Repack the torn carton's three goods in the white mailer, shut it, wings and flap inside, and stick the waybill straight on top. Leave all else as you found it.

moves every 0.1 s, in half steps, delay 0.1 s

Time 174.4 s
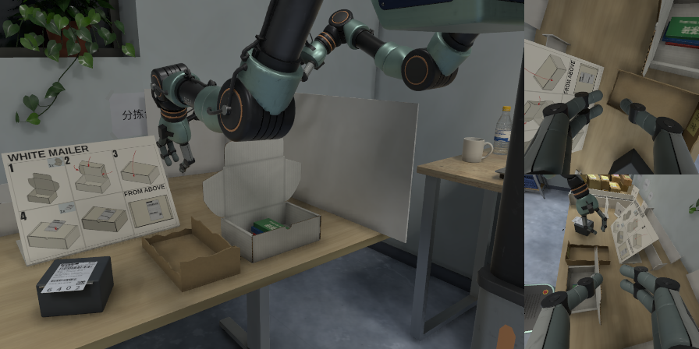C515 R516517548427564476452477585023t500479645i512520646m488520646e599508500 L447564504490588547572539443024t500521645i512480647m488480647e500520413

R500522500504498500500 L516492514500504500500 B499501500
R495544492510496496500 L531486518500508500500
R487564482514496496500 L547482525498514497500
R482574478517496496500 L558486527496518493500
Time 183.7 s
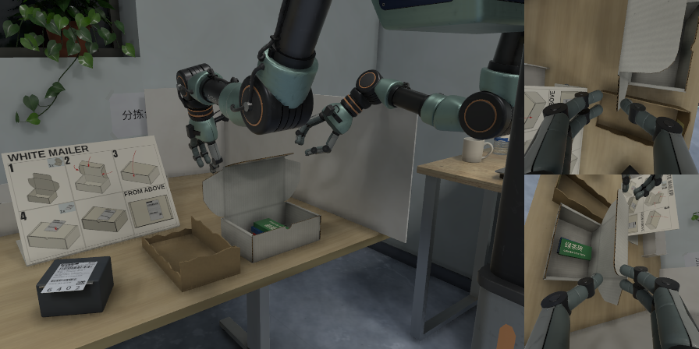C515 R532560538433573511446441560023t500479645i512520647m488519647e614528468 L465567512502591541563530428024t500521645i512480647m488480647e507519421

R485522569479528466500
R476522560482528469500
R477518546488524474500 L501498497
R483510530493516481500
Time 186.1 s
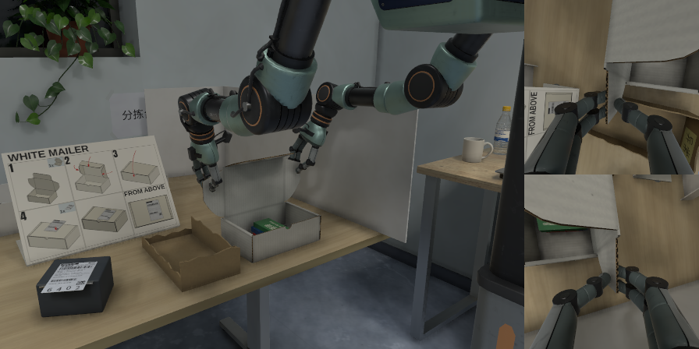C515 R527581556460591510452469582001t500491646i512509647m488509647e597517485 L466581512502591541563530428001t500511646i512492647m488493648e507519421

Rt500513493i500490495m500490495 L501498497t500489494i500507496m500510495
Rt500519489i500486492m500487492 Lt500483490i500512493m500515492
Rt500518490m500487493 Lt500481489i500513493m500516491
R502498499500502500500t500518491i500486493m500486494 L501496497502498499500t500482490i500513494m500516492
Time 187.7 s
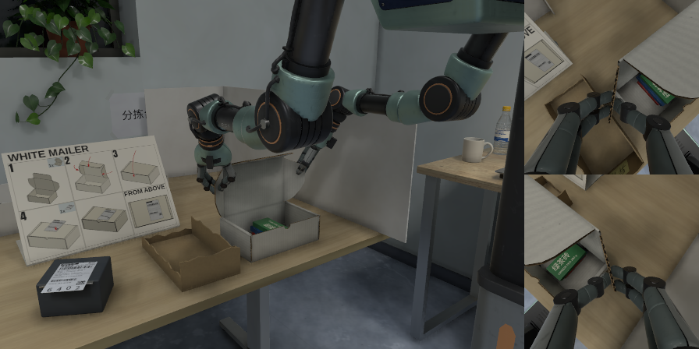C515 R529581549451586515528499596000t500492645i512505646m488509647e604524474 L472581508501586551600501497000t500509645i512495646m488494647e516525410

R499500472483534522500 L523500492517466478500
R498500475484534524500i500490495m500483492 L526500496518468477500
R497502476486530526500 L524500497522470479500
R493502478488526529500 L523502499525474479500t500481490m500515493
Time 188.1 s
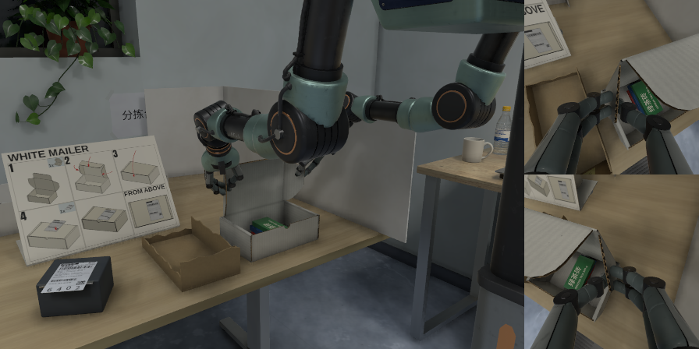C515 R528581543441578519551518584000t500491646i512505646m488507646e608527467 L478581507501578562596482522000t500510646i512495646m488495646e520527404

R493504478487524532500t500519489m500485493 L523502499526476481500
R493504478490524533500 L523502499526476481500
R495504477493518530500m500486494 L526504500528480485500
R496506474496514531500 L525506498529486486500
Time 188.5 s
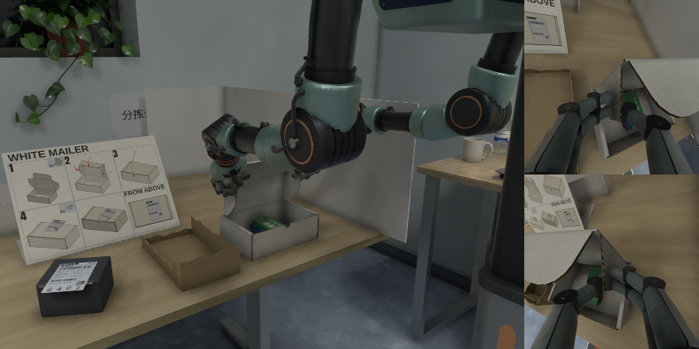C515 R526582539429566525559535573000t500490646i512506646m488507645e613529460 L482582507498566575588465533000t500511646i512495646m488494646e526529398

R498510475498512530500m500487495 L526510496530490488500
R499512477500508531500 L523514492530492491500
R502514477507502526500 L521516489528496499500
R508516479514498522500 L519518485526502507500
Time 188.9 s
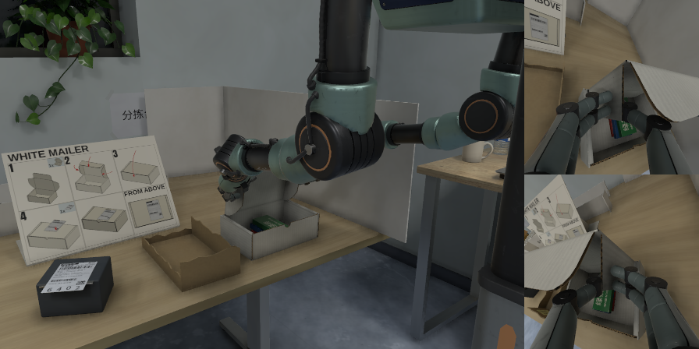C515 R527584536421553531557544569002t500489646i512507646m488509646e617530454 L485584506495553584584456533002t500511646i512493646m488491646e530530392

R509518477516496518500 L520520483524504511500
R511520476518496517500 L519522481521504510500
R509516480514496515500 L516520485517506508500
R506510487512494511500 L511514488514506508500
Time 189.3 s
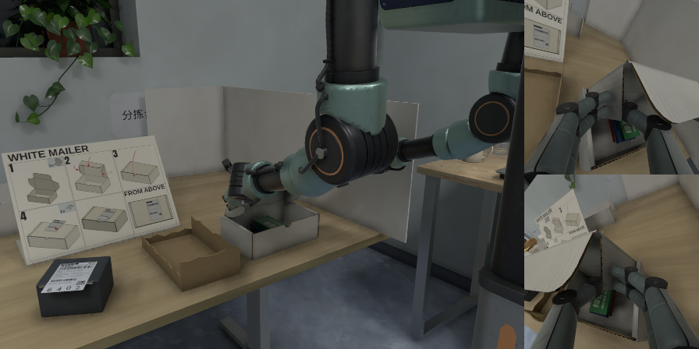C515 R529589532417540539554540574001t500489646i512507646m488509646e619530451 L488588503489541591587460528002t500511646i512493646m488491647e532530389

R502506489511494510500 L511510491513506509500
R502506489511494510500 L509510492511506507500
R504508491511494507500 L508510490511508510500
R504508491515492505500 L508510490510508512500
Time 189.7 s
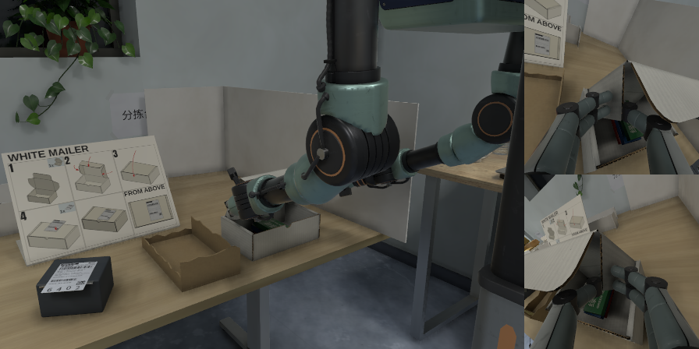C515 R531591531415533541552535578001t500489646i512507646m488508646e620530451 L489590501488534593590465524001t500511646i512493646m488491646e531530388

R504506491517492504500t500522488 L508510490509506514500
R505506492517492504500 L508512490507506515500t500479488i500511495m500518493
R505510492521494503500 L505514490508508521500
R506512494527494502500 L504516488509508525500
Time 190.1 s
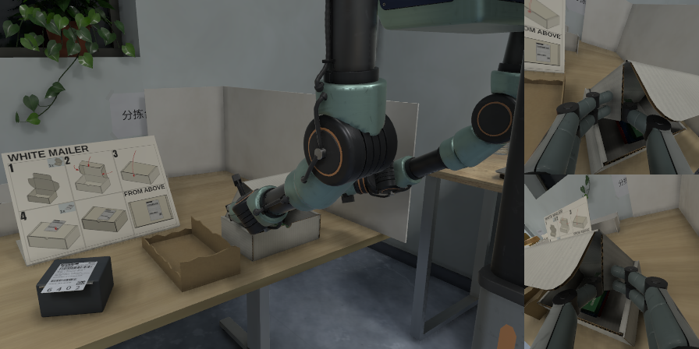C515 R532594530414527543550524583000t500491646i512507646m488508646e619530453 L489593499486527595595477521000t500510646i512494646m488492647e530530389

R506510494532494501500 L502514489508506528500
R505506497531494500500 L501512490508506528500
R503502498519496500500 L500506493505504518500
hold
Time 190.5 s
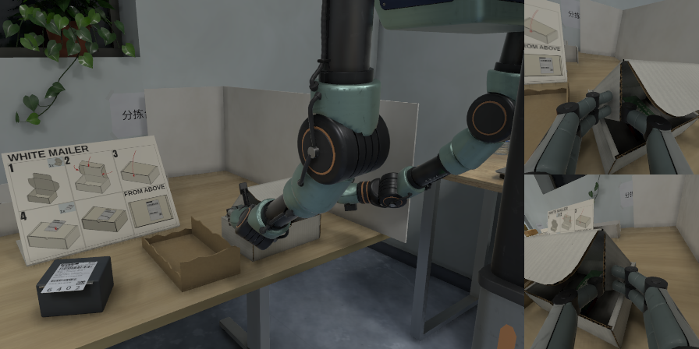C515 R534596530414520546548508587000t500491645i512507646m488507646e618530455 L489596498484520597598492518000t500510645i512494646m488494646e528530391

hold
hold
hold
R496496498501498502500
hold
